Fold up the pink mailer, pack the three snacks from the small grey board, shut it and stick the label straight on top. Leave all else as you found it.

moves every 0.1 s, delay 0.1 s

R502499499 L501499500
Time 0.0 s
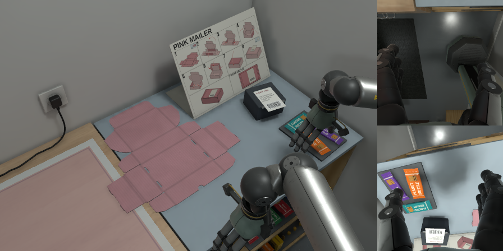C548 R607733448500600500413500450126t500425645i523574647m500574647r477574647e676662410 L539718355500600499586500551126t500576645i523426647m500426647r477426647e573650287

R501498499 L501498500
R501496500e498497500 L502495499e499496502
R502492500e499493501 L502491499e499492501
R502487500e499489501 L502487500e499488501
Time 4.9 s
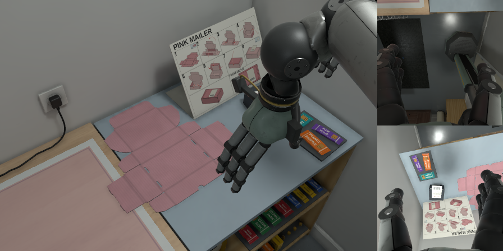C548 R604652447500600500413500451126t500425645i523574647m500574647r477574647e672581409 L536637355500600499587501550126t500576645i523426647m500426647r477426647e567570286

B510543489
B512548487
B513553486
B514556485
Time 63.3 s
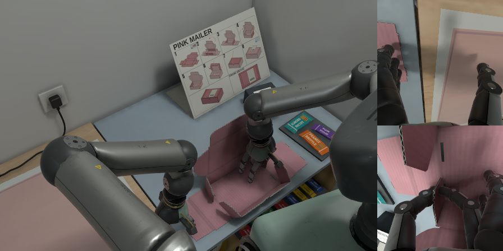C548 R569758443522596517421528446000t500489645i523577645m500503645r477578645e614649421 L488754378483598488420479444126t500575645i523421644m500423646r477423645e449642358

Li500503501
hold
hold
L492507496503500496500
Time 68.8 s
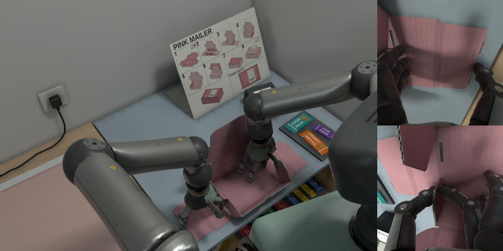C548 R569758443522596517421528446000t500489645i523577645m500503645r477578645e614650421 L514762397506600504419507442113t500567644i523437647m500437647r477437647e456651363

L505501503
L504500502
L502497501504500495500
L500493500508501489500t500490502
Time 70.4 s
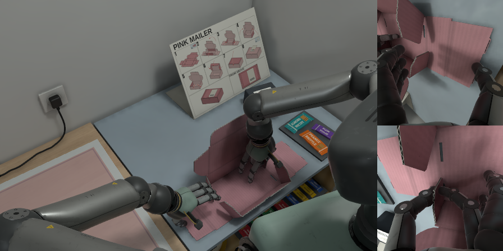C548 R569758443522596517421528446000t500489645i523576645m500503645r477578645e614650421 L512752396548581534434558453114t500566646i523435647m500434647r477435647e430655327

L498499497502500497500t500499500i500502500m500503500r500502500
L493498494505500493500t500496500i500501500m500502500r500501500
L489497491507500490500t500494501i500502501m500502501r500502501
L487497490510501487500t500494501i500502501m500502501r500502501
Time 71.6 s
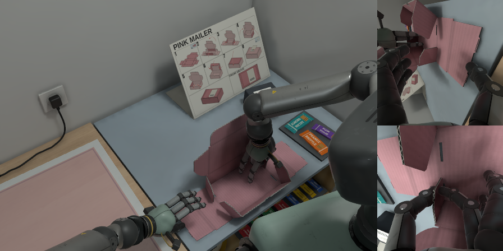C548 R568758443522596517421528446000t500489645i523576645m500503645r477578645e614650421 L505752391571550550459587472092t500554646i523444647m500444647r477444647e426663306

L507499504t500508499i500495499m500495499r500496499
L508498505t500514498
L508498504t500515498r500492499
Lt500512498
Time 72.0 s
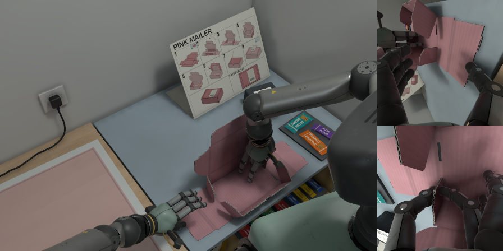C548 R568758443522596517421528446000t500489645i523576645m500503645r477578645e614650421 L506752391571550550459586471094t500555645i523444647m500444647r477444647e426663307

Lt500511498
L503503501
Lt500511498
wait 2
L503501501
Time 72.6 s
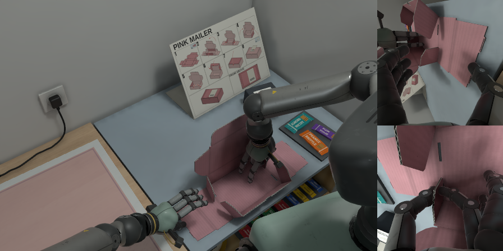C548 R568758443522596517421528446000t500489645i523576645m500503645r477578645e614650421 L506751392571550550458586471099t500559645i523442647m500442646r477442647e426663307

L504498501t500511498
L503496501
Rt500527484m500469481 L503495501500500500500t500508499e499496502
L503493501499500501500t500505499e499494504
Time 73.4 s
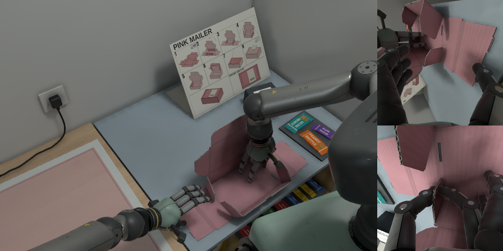C548 R569758443522596517420528446000t500489645i523577645m500504645r477578645e614650421 L507748393569553549457585470105t500565644i523442647m500442646r477442647e425660308

hold
hold
L501499499
R502505497 L503499495499500501500i500501500m500501500
R504505494 L508499486498500503500t500499500
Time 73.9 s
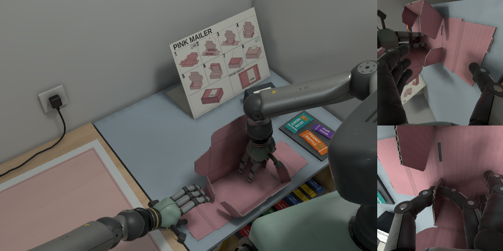C548 R569758443522596517420528446000t500489645i523577645m500504645r477578645e614650421 L508748392569553549457585470100t500560645i523442647m500442646r477442647e425660307

R507505490 L511499480497500504500t500500501
R509505487e497497500 L512499478497500504500t500499500r500501500
R511505486 L512499478497500504500i500501500m500501500
R512504486 L512499477497499504500t500495500i500503500m500503500r500502500
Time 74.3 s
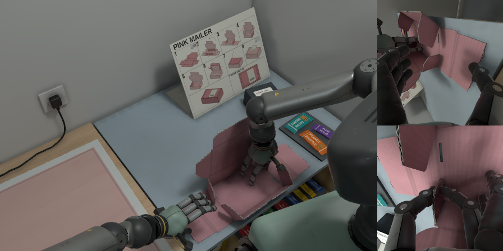C548 R570758439521596517420528446000t500489645i523579644m500504645r477578645e615648422 L512747384566558547452581467099t500560645i523443646m500443646r477443647e425659304

R512504487 L512500478497499504500t500499500i500501500m500501500r500501500
R512504487 L513501480496500505500t500496500i500502500m500503500r500502500
R512504486e499498500 L515502481496501506500t500499500i500500501m500500501r500501500
R512505486e496495500 L516503482495500507500t500500499i500500501
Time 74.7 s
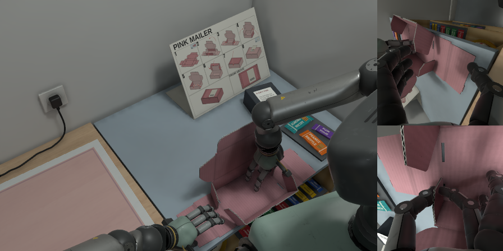C548 R574758434522596517420528446000t500489645i523580644m500504645r477578645e619648422 L516748375562565544447576462094t500557645i523445646m500445646r477444647e424659301

R511505487e496496500 L516505483494500508500t500501500i500501500m500501500
R510504489e496498500 L517506484494500508500i500501500m500501500e502502521
R507504493 L514504487495500506500
L507502493498500504500t500499500
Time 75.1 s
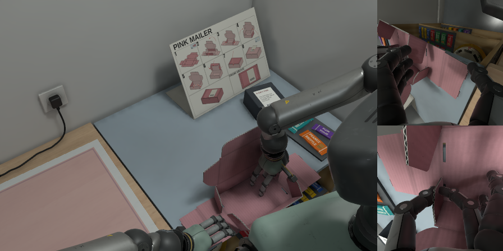C548 R577758430522596517420528446000t500489645i523580644m500504645r477578645e620645422 L523750367554575538439566456094t500557645i523445647m500446647r477444647e425660306

hold
hold
hold
L491496515503502495500
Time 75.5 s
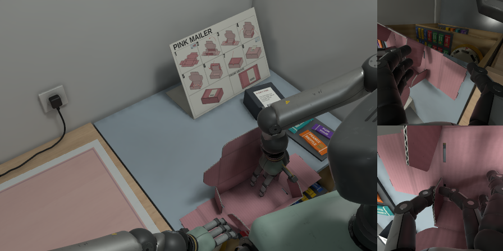C548 R577758430522596517420528446000t500489645i523580644m500504645r477578645e620644422 L523751366552577538437564456094t500557645i523445647m500445647r477444647e425660308

L481494531506503491500
L476493538507503489500
R503504498 L477493536507504489500
L478494535507503490500
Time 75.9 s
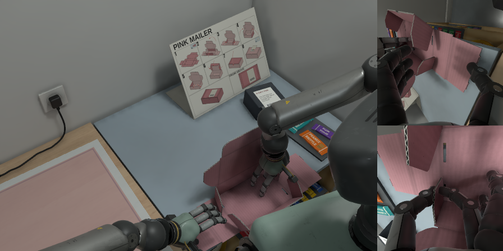C548 R577758430522596517420528446000t500489645i523580644m500504645r477578645e620644422 L516749379563566541445575464093t500556645i523445647m500445647r477444647e425659306

L480496535506502491500e502501514
L482499534505501493500
L483501534504501494500
L488504526503500496500
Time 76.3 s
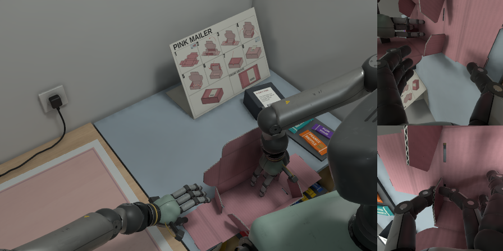C548 R577758430522596517420528446000t500489645i523580644m500504645r477578645e620644422 L507747395572554544454584472093t500556645i523445647m500445647r477444647e425659310

L493506518502500497500
L497509509
L500511501
L503508495
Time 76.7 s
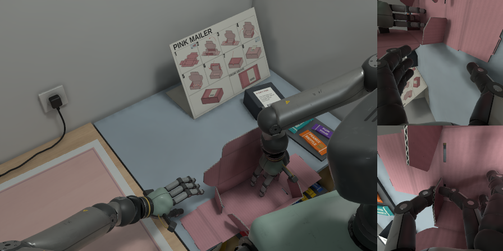C548 R577758430522596517420528446000t500489645i523580644m500504645r477578645e620644422 L504751402575550544458587474093t500556645i523445647m500445647r477444647e427663315

L506503492
L507500490500498500500t500502500
L506500490500496500500
L506500490500496500500t500503500
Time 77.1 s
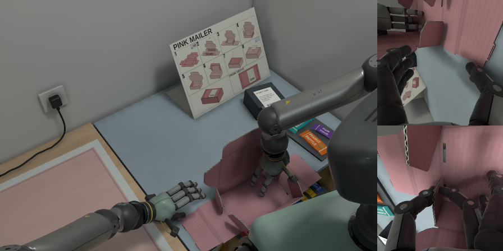C548 R577758429522596517420528446000t500489645i523580644m500504645r477578645e620644422 L505752399574550546458587474092t500555645i523445647m500445647r477444647e427664314

L505501490500497500500t500503500
L505500490500497500500t500504500
L505499490499496500500
L504493492498497502500t500505500
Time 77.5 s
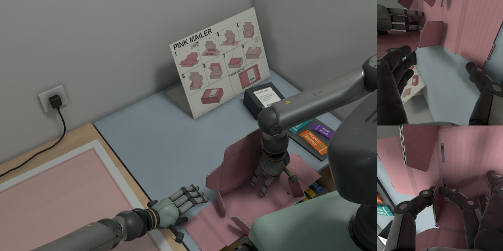C548 R577758429522596517421528446000t500489645i523580644m500504645r477578645e620644422 L507752395571550550459587472092t500555645i523445647m500445647r477444647e427664310

L504486493497499504500t500505499
L509487485495500506500e497487496
L517494474494500508500e497489495
L519498469494500508500t500499500e498493495
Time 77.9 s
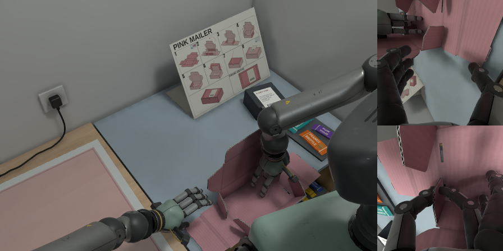C548 R577758429522596517421527445000t500489645i523579644m500504645r477578645e620644422 L510748389566557548454582466097t500560645i523445647m500445647r477444647e425661307

L519500469494500508500t500497500
L519501470493500508500
L520503471493500508500
L520504473494500508500
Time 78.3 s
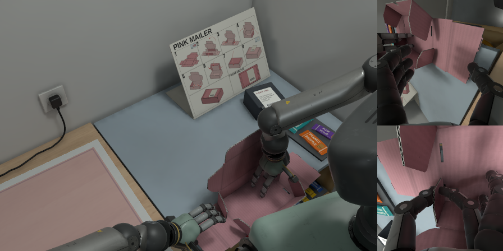C548 R577758429522596517421527445000t500489645i523579644m500504645r477578645e620645422 L517749375559569542444572459095t500558645i523445647m500445647r477444647e425659304

L519505475495500508500
L512503485
L505501495
hold
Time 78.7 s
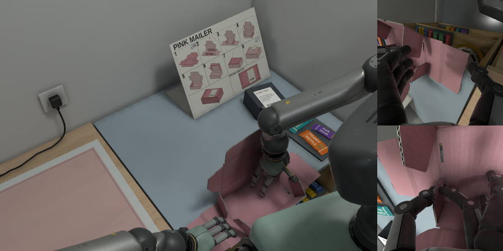C548 R577758429522596517421527445000t500489645i523579644m500504645r477578645e620645422 L523750367552576538438565455094t500557645i523445647m500445647r477444647e425661307

hold
hold
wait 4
R503505500 L503506500
L504513500499500501500
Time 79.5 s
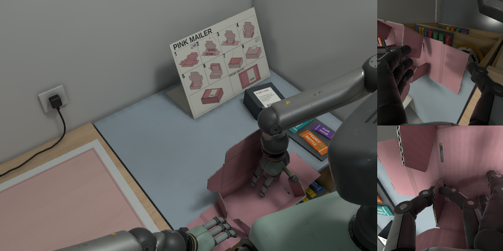C548 R577758429522596517421527445000t500489645i523579644m500504645r477578645e620645422 L523751367552576538438565455094t500557645i523445647m500445647r477444647e425661308

R503506500 L504516499
L504514499
L505508501e503504510
R502506499 L505503503
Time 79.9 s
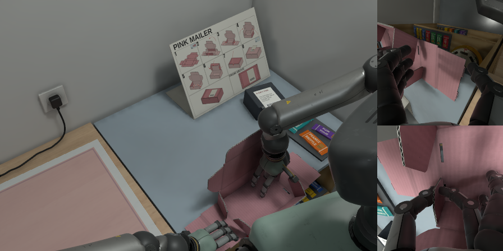C548 R577758429521596517421527445000t500489645i523580644m500504645r477578645e620645422 L525756367552577537438564455094t500557645i523445647m500445647r477444647e427664311

L506500504
L506499503
L504494502
L503490501
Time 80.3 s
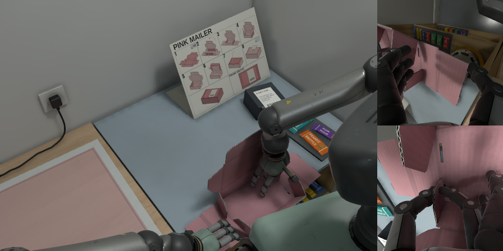C548 R577758429521596517421527445000t500489645i523579644m500504645r477578645e620645422 L527757368552577537438564454094t500557645i523445647m500445647r477444647e428665314

L503488501t500499501
L503488502
L504487503t500498501
L506487503
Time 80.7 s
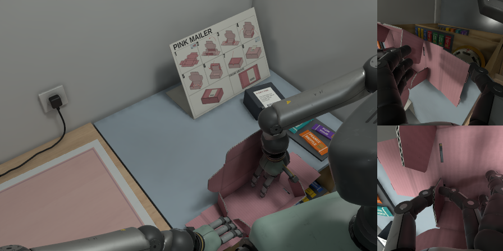C548 R577758429521596517421527445000t500489645i523579644m500504645r477578645e620645422 L527753369552577537438564454095t500558645i523445647m500445647r477444647e427663314

L508487505
L510487506t500497501
L512489509t500496500
L514492512
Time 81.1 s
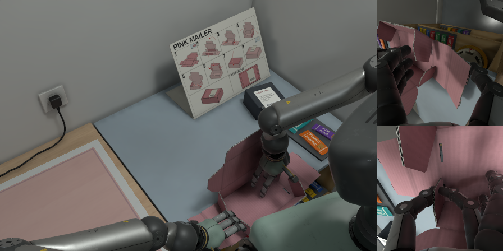C548 R577758429521596517421527445000t500489645i523579644m500504645r477578645e620645422 L530747370552577537438564454095t500558645i523445647m500445647r477444647e427662317

R503507500 L517493515
L519494516e512499531
Rt500525486m500467477 L520496518e512500531
L521499519t500496501e514503530
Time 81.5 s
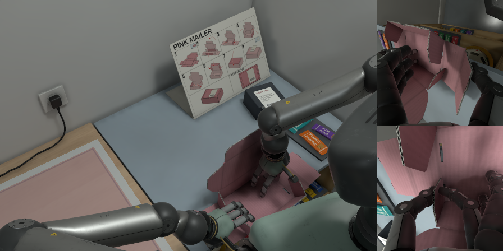C548 R577758429522596517421527445000t500489645i523579644m500503645r477578645e620645422 L536744376552577537438564454095t500558645i523445647m500445647r477444647e431661328

L520502518e515505527
L518504517t500496501e513505523
L511503511t500495501
L503501503
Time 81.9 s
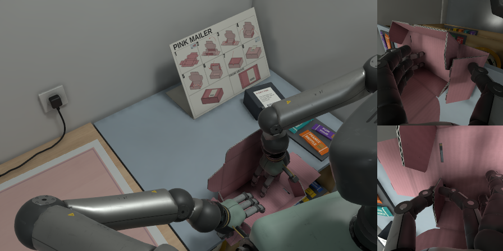C548 R577758429521596517421527445000t500489645i523579644m500503645r477578645e620645422 L544745383551577537438563454095t500558645i523445647m500445647r477444647e437663339

L490499494500500501500
L480498488498500503500t500496500
L475502486496500505500
L473506486495500507500t500499500
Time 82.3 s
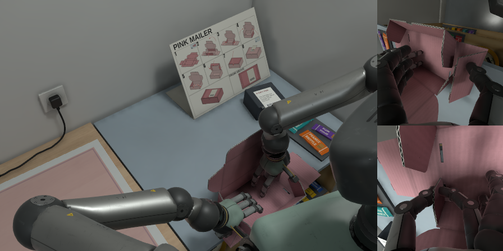C548 R577759429521596516420527446000t500489645i523579644m500503645r477578645e620645422 L540745381550579536436561453091t500554645i523445647m500445647r477444647e435661337

L473507486493500509500e496485498
L476504488493500510500t500503500e499483505
L486502493e501489504
L495501497498500503500e501495504
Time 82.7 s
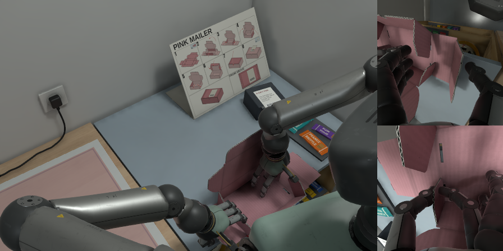C548 R577759429521596516420527446000t500489645i523579644m500503645r477578645e620645422 L528747376540587529430549449091t500554645i523445647m500445647r477444647e433655334

L499500499499500501500
hold
Lt500499500m500501500r500502500
L501501499i500499500m500499500r500501500
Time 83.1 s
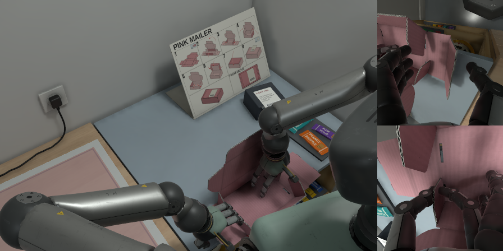C548 R577759429521596516420527446000t500489645i523579644m500503645r477578645e620645422 L527748375538588527429547448093t500556645i523445647m500445647r477444647e433654335

L501502499500500499500t500494500i500502500m500502500r500503500
L500502498t500500499i500500499m500501500r500501500
L500502498501500499500t500497500i500504500m500504500r500504500
L500501498i500504500m500504500r500505500
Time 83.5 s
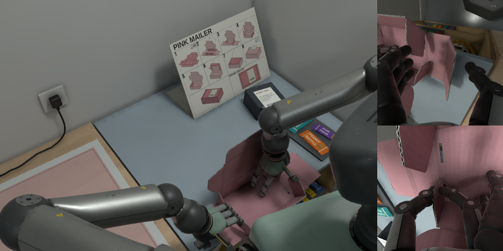C548 R577759429521596516420527446000t500489645i523579644m500503645r477578645e620645422 L527748375539588527429547448089t500553645i523446647m500446647r477446647e432655334

L500501499501500499500t500496500i500505500m500504500r500505500
L500502499t500498500i500505500m500504500r500505500
Lt500496500i500505500m500504500r500505500
L500502499501500499500t500494500i500505500m500504500r500505500
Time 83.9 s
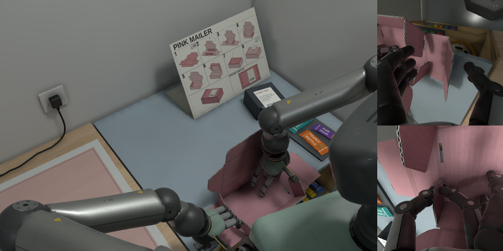C548 R577759429521596516420527446000t500489645i523579644m500503645r477578645e620645422 L526749374540587529430549449083t500551645i523451647m500451647r477452647e432656332

L500502498t500491500i500505500m500506500r500505500
L500502498501500499500t500491500i500505500r500505500
L500501499t500492500i500505500m500505500r500505500
L500501499500499499500t500494500i500505500m500505500r500505500
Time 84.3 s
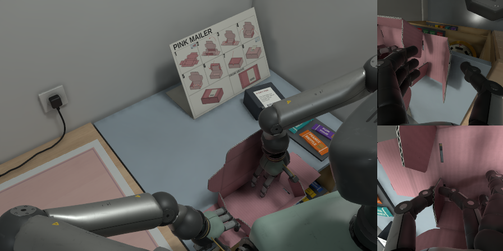C548 R577759429521596516420527446000t500489645i523579644m500503645r477578645e620645422 L526750373541586530430551449070t500544645i523456647m500456647r477457647e431657329

L500502498500499499500i500505500m500505500r500505500
L500502498501500499500t500495500i500505500m500505500r500505500
L500502499t500495500i500505500m500505500r500505500
L500502499501500499500t500495500i500505500m500505500r500505500
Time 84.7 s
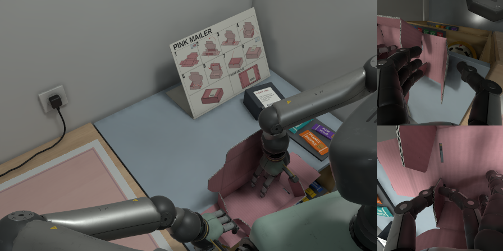C548 R577759429521596516420527446000t500489645i523579644m500503645r477578645e620645422 L526751373542585530431552449059t500538645i523462647m500462647r477463647e430658327

L500502498t500495500i500505500m500505500r500505500
L500502498t500495500i500505500m500505500r500505500
L501501499500500499500t500494500i500505500m500505500r500505500
L501502500t500494500i500505500m500505500r500505500
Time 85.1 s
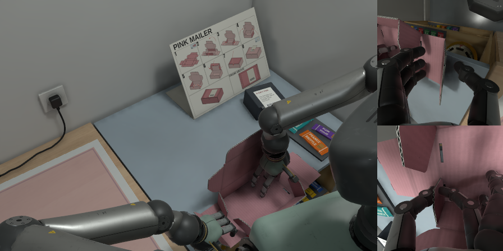C548 R577759429521596516420527446000t500489645i523579644m500503645r477578645e620645422 L526752372543585531432553449048t500533645i523468647m500467647r477469647e430659325

L502502500t500494500i500505500m500506500r500505500
L502502501500500501500t500494500i500505500m500506500r500505500
L502502502t500494500i500505500m500506500r500505500
L502502501t500495500i500505500m500506500r500505500
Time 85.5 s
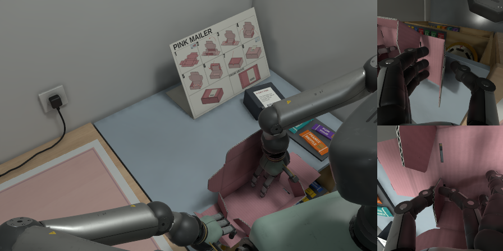C548 R577759429521596516420527446000t500489645i523579644m500503645r477578645e620645422 L526753372543585531432553449035t500526645i523474647m500474647r477474647e430660326

L502502501499500501500t500495500i500505500m500506500r500505500
L502502501t500495500i500505500m500506500r500505500
L502502501t500495500i500505500m500506500r500505500
L502502501t500495500i500505500m500506500r500505500
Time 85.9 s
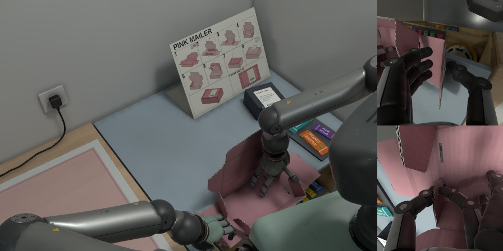C548 R577759429521596516420527446000t500489645i523579644m500503645r477578645e620645422 L526754373542585530432552449022t500520645i523479647m500481647r477480647e431660328

L502502501500500501500t500495500i500505500m500506500r500505500
L502502501t500495500i500505500m500505500r500505500
L502502501t500499500i500505500m500505500r500505500
L502502501i500505500m500506500r500505500
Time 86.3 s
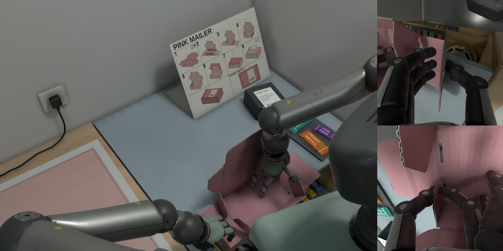C548 R577759429521596516420527446000t500489645i523579644m500503645r477578645e620645422 L527755373542586530431551449010t500515645i523485647m500487647r477486647e431661329

L502502500499500501500i500505500m500506500r500505500
L502502500i500506500m500506500r500505500
L502500501500500500500i500506500r500505500
L501500500t500496499i500502499m500503499r500502499
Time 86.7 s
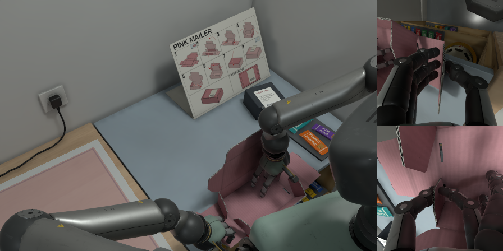C548 R577759429521596516420527446000t500489645i523579644m500503645r477578645e620645422 L527756374541586530431550448004t500515645i523491647m500494647r477492647e432662330

L500500500t500489496i500504498m500505497r500504498
R502505500502501497500 L498500502500501500500t500481491i500507496m500509495r500508496
R501505501502502497500 L497499504t500475486i500511494m500514493r500511494
R501504503502503498500 L494499508500502500500
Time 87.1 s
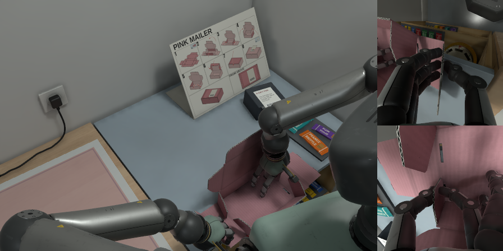C548 R577758429521596516420527446000t500489645i523579644m500503645r477578645e620645422 L527756374541586529431551449000t500512644i523495646m500496646r477495646e432662330

R500505504501504498500 L491499511500504500500t500478488i500511495m500515493r500511495
R500505505501505498500 L490499513500505500500
R499505505501505498500 L490499513500505500500e501491505
R499505505501505498500 L490500513500505501500
